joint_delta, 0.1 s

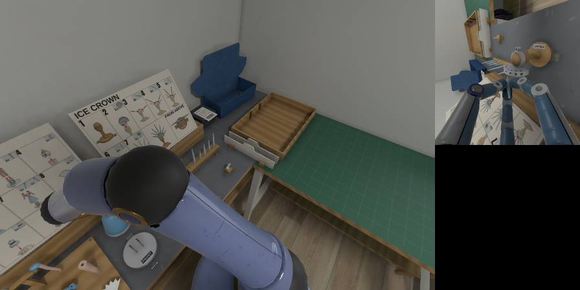R joints -63 33 2 99 -47 83 -12, 391 274 181, 49 -63 -60, 7 71 -70, 4, tips 0 -10 147, 11 7 147, -7 4 146. Torso joints 501. Base. Camera 18 135 726, 67 -14 -73, -20 -98 0

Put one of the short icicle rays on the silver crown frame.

R444587493450478566554496t500504498i495496497m503498498 B500500500
